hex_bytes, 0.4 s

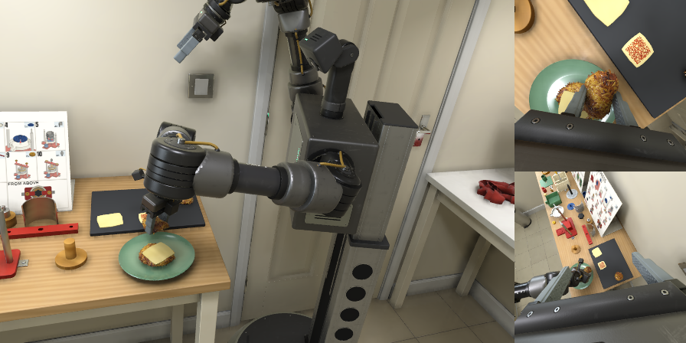R -167 264 1114, -62 78 -4, -10 -3 99, 110. L -199 712 969, -19 97 13, 55 0 83, 45. Base. Camera 778, 5 47 88, 99 -11 0

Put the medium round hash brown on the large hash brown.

80080080080080080000060D64F78E7FB82E7FE97A800800800
